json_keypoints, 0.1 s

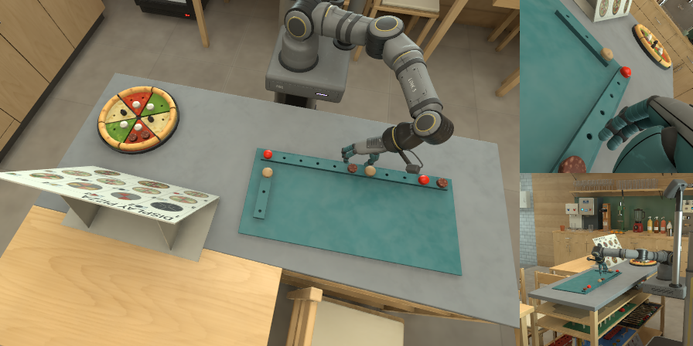R 472 242 70, 0 0 -100, 0 -100 0, 43, tips 13 12 105, 18 67 105, 3 67 105. Base. Camera 880 64 763, -40 -11 -91, -24 97 -1
{"arm": {"points": [472.1, 242.4, 189.5, 472.4, 273.9, 69.5, 472.4, 210.8, 69.5], "thumb": [12.8, 11.6, 104.5], "index": [17.5, 67.2, 105.1], "middle": [3.5, 67.5, 105.3]}, "base": [0.0, 0.0, 0.000]}

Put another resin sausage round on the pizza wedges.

{"arm": {"points": [472.4, 242.3, 170.0, 472.7, 268.6, 50.1, 472.7, 216.1, 50.0], "thumb": [12.8, 17.6, 104.5], "index": [17.6, 62.2, 105.1], "middle": [3.5, 62.5, 105.3]}}
